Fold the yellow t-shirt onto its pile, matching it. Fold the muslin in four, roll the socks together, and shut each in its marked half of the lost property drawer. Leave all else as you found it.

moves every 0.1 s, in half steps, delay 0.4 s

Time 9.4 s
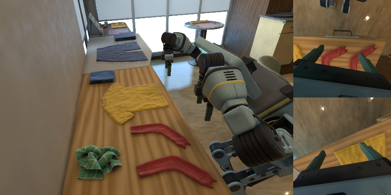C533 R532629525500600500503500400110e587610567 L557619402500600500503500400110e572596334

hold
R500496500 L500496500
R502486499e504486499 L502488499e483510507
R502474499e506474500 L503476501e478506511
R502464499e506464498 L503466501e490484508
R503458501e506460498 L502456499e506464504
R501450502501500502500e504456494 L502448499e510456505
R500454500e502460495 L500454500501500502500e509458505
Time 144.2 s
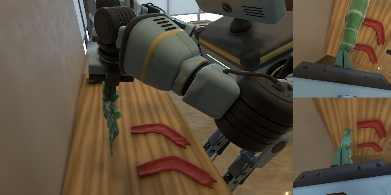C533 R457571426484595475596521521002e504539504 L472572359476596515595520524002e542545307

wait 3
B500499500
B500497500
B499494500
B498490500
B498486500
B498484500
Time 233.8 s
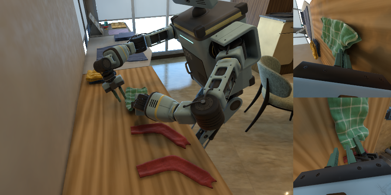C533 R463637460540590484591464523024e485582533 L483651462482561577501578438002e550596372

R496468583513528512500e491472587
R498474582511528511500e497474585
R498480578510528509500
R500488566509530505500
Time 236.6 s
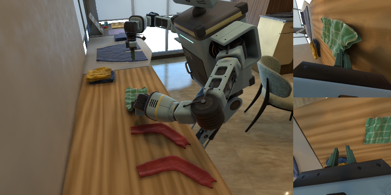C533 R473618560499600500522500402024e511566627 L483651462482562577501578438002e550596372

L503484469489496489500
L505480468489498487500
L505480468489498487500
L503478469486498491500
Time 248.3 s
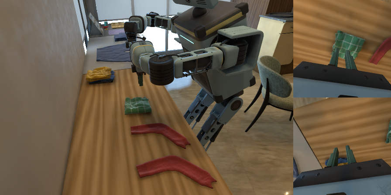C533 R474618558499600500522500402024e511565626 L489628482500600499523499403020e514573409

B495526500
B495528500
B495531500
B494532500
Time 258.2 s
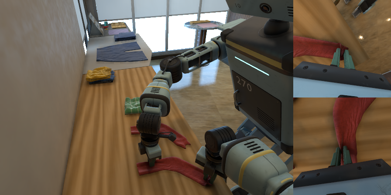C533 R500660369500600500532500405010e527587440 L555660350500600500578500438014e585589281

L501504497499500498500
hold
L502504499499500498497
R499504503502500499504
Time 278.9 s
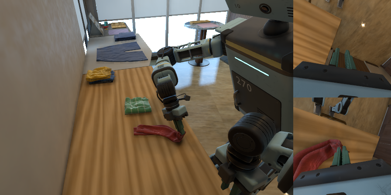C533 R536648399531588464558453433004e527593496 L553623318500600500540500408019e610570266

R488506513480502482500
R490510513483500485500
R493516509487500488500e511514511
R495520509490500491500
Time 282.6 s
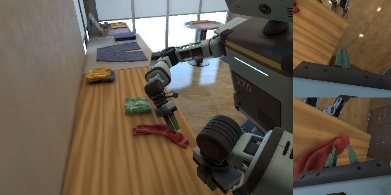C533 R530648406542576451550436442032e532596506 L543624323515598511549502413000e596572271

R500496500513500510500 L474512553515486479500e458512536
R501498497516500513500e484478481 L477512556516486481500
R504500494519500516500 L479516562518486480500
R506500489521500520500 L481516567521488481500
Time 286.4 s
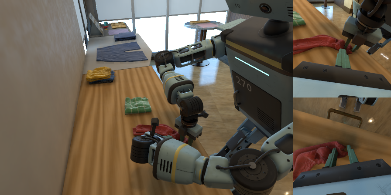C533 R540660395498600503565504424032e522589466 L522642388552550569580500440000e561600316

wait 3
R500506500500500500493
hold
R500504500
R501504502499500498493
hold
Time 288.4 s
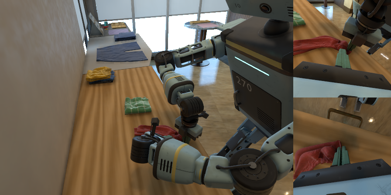C533 R540660394498600503565504424003e522589466 L522642388552550569580500440000e561600316

R500506500500500500500
hold
R501504502
hold
hold
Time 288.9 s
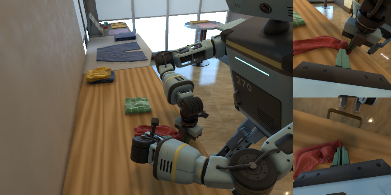C533 R540660394498600503565504424003e522589466 L522642388552550569580500440000e561600316

hold
R500506500
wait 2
R500496500497500497500
R501492502493500494500
R497484503490500491500
R496476506487500490500
R493474509485498489500
R493476509484498487500
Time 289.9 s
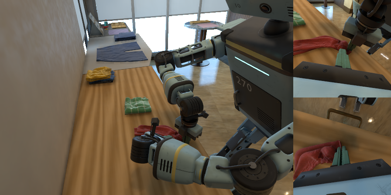C533 R540659394499600501565501424003e522589468 L522642388552550569580500440000e561600316

R491480510481500484500
R491484510480500482500
R488486513480500482500
R487488516480500482500
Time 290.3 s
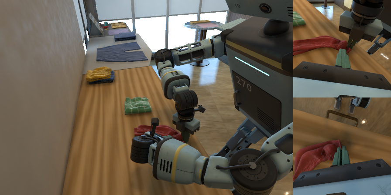C533 R539655396506600493565491425003e521588475 L522642388552550569580500440000e561600316

R487490516477500481500
R485490517477500481500
R485492517478502483500
R487496516480500482500
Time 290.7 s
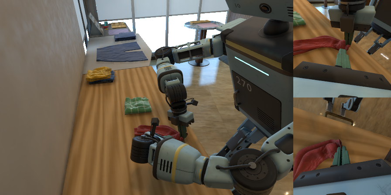C533 R537651398518596479563472427003e523590486 L522642388552550569580500440000e561600316

R487500516480500482500
R485504517481500484500
R485508517483500485500
R487512516484500487500
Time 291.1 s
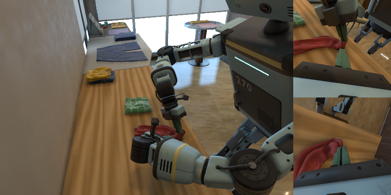C533 R534649402532587462557450434003e529593500 L522642388552550569580500440000e561600316

R489516515486500486500
R490518513487500488500
R491516510490500491500e509510507
R494512507493502494500
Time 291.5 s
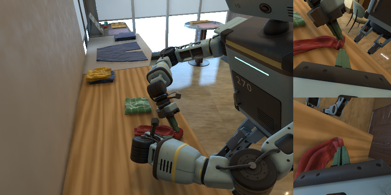C533 R531650406543576451550435443003e533597506 L522642388552550569580500440000e561600316

R497506503497500497500
hold
hold
hold
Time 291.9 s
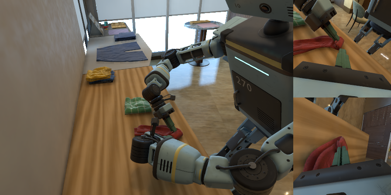C533 R529653408548568445544427449003e535600507 L522642388552550569580500440000e561600316

L503502507
L507504517
L512506525
L514508531
L515512533
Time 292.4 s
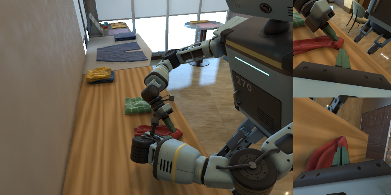C533 R528654408549567444544426449003e535601507 L522642388552550569580500440000e561600316

L515512533
L514514531
L515516528499500503500
L517522526
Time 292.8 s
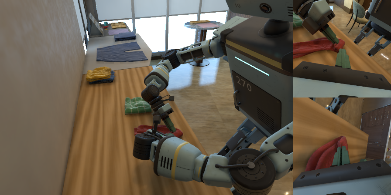C533 R528653408549567444544426449003e535601507 L524644394552550569580500440000e561602318

L514526520
L510524513
L505518507
L503512503
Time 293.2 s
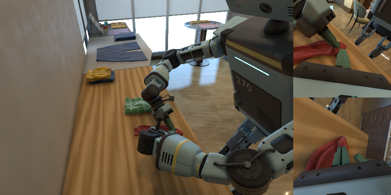C533 R528653408549567444544426449003e535601507 L528647400552551569580500440000e562605320

hold
L500500500
hold
hold
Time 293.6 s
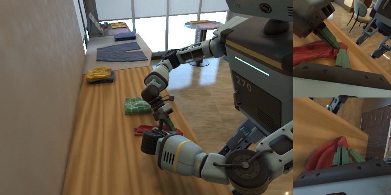C533 R528653408549567444544426449003e535601507 L530652403552551569580500440000e562607321

L500504500
L500508500
L500510500
L500508500
L500508500
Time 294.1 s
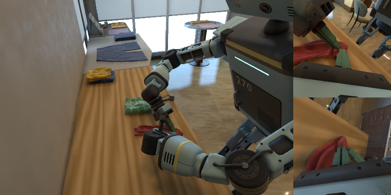C533 R528653408549567444544426449003e535601507 L530652403552551569580500440000e562607321

L500508500
L500510500
L499510498
L499510498
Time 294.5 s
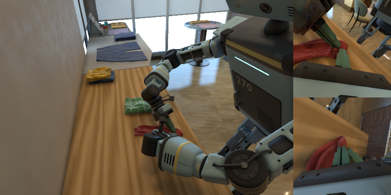C533 R528654408549567444544426449003e535601507 L530654403552551569580500440000e563608322

L500510500
L500510500
L500498500
hold
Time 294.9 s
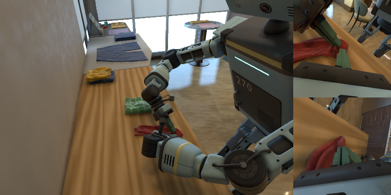C533 R528654408549567444544426449003e535601507 L530656403552550569580500440000e563608323

hold
hold
hold
hold
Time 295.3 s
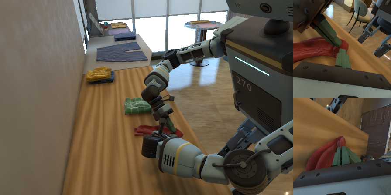C533 R528654408549567444544426449003e535601507 L530656403552550569580500440000e563609323

hold
R500500500500500500510
R500500500500500500509
hold
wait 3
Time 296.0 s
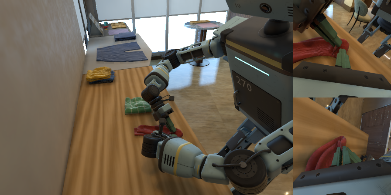C533 R528654408549567444544426449012e535601507 L530656403552551569580500440000e563609323

R497496508
R495492515503500501500
R497484519507500506500
R498480516511500511500
R501480508517502515500
R504484500523500519500
R507488495526498522500
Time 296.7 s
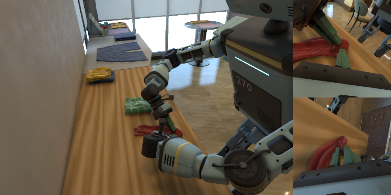C533 R528653410548568445544426449012e536600508 L530656403552551569580500440000e563609323

R509488494528500521500
R510490494526500522500
R510492492526500522500
R508496493526500522500e472472457
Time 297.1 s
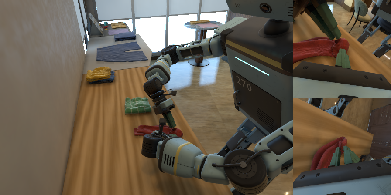C533 R528648412538581455553441439012e533592508 L530656403552551569580500440000e563609323

R508500493526500522500
R508502493527500524500
R506502493526500522500
R506504493526500522500
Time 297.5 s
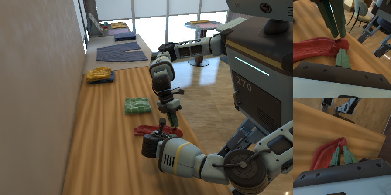C533 R530646410524593473561464429012e527587501 L530656403552551569580500440000e563609323

R508508493528498521500
R507508491528498521500
R505508491526500522500
R504508494520500518500
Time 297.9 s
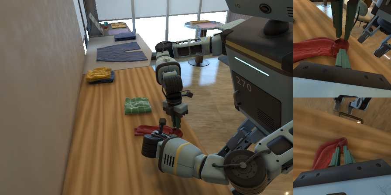C533 R532647409509599489564486425012e524584492 L530656403552551569580500440000e563609323

R502506495514500514500
hold
R502502499
R500500500500500500500
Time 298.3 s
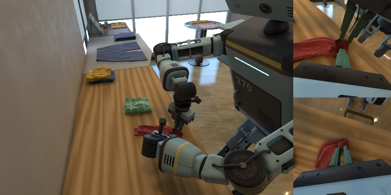C533 R533649407491599511565515425012e520582474 L530656403552551569580500440000e563609323

hold
R500500500
R502502499500500500528
hold
R500500500
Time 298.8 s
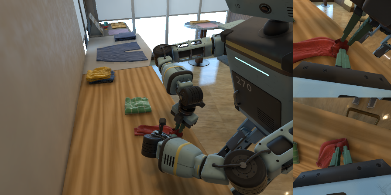C533 R533649407486598516564521426012e520582471 L530656403552551569580500440000e563609323

hold
hold
hold
R502506499502500499493
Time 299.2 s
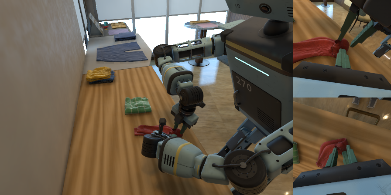C533 R534649407486598516564521426036e520582471 L530656403552551569580500440000e563609323

R502512499
R503518497503500501500e502502488
R503520497503500503496
R502522495503500503500
R503524497503500503500 L502502499
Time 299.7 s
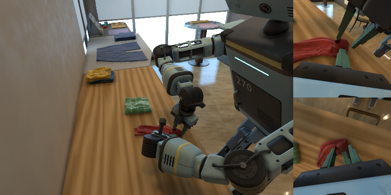C533 R534651407486598517564521426033e520583471 L530656403552551569580500440000e563609323

R503518497
R501512497503500501500
R501506497
hold
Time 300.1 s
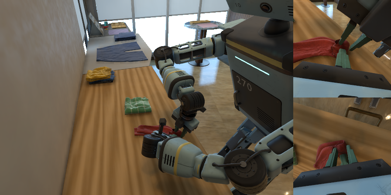C533 R534655406484597519563525427029e521584467 L530656403552550569580500440000e563608323

hold
hold
hold
R500502500
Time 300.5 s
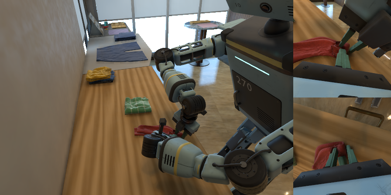C533 R535657405484597520563526427029e521586466 L530656403552551569580500440000e563608323

hold
R499504503
R499504503
R500504500
R500504500
R500504500
R498504501
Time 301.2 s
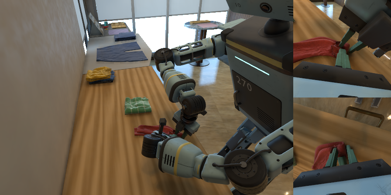C533 R535657405484597520563526427029e521586466 L530656403552551569580500440000e563608323

R498504501
hold
hold
L499490498
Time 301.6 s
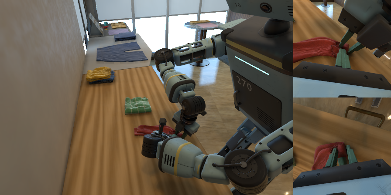C533 R535658405484597520563526427029e521586466 L530656403552551569580500440000e563608323

L496478495501500497500
L489468489501496497500
L483462483500494500500
L476460477500492500500
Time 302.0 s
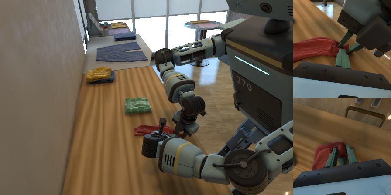C533 R534658406484597520563526427029e521586466 L530655403552551569580500440000e563608323

L471464475502492499500
L470468473500494500500
L471468475500494500500
L475476480
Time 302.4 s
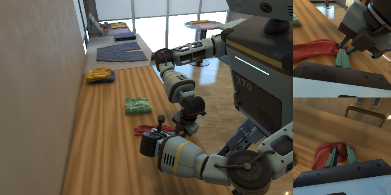C533 R534658406484597520563526427029e521586466 L527648400550550571582500442000e562606320

L482484486500498500500
L491490493
hold
hold
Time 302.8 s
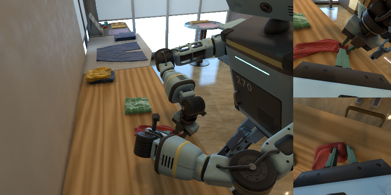C533 R534658406484597520563526427029e521586466 L521641394546550573585500447000e562602317

hold
R500502500
hold
R500504500
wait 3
R500502500500500500492
hold
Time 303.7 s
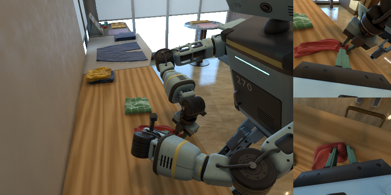C533 R534659406484597520563526427029e521586466 L519640393546550574585500447000e561601317

R500502500499500498492
R500504500
R500504500500500500495
hold
R500504500500500500497
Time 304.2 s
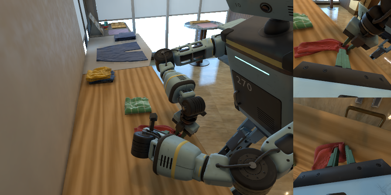C533 R534659406483596520563526427021e521586466 L519640393546550574585500447000e561601317

hold
hold
hold
R502504499497500499497
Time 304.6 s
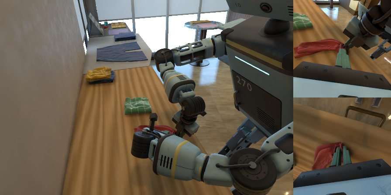C533 R534658406483596520563526427005e521586466 L519640393546550574585500447000e561601317

hold
hold
hold
hold
hold
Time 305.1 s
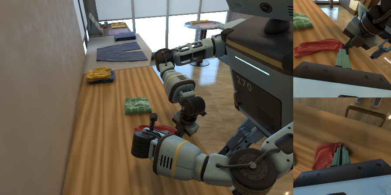C533 R534658406483597520563526427004e521586466 L519640393546550574585500447000e561601317

hold
R500502500
hold
hold
hold
hold
R500504500
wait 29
R500498500496500495500
R501494502490500491500
R499488503483500485500
R498484505480500482500
R496482506477498481500
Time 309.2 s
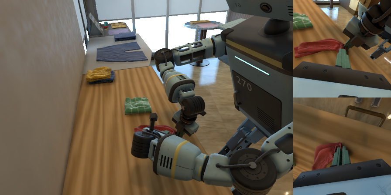C533 R534658406484597519563525427004e521586467 L519640393546550574585500447000e561601317

R495484504477498481500
R495486504477498481500
R495488504477496481500
R494490507479496478500
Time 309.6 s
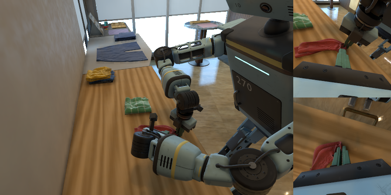C533 R534655406495600507565509425004e521586479 L519640393546550574585500447000e561601317

R494492507479496478500
R493492505477494481500
R493492505477494481500
R494494507479496478500
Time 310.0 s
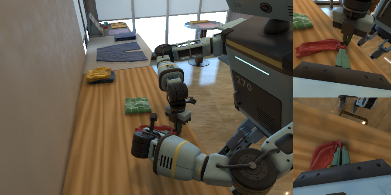C533 R533652407510599490567486427004e524587491 L519640393546550574585500447000e561601317

R494496507479496478500
R492500507479494480500
R491502510481492479500
R491504510481490479500
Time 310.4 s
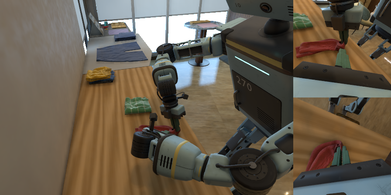C533 R532651408523594477566467433004e527589498 L519640393546550574585500447000e561601317

R491506510480490478500e509516505
R491508510482490477500
R489508511483490479500
R489510511485490482500
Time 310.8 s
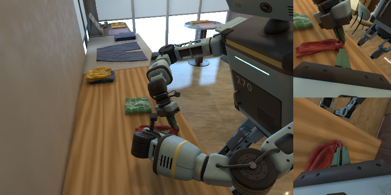C533 R530650410539585465562448442004e530592503 L519640393546550574585500447000e561601317

R485508512489490487500
R484508513494488491500
R482508515498486494500
R485506512499488496500
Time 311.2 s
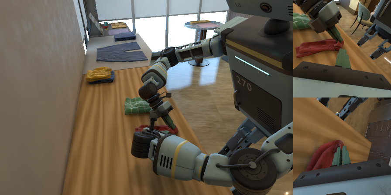C533 R527652413556570457555429456004e532598503 L519640393546550574585500447000e561601317

R488504509497492499500
hold
R499500503500498500500
R500500500
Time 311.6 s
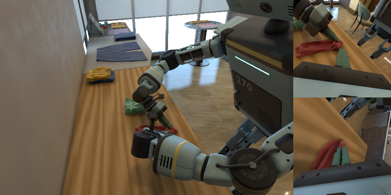C533 R524653415564565459554424464004e532599500 L519640393546550574585500447000e561601317

hold
hold
hold
hold
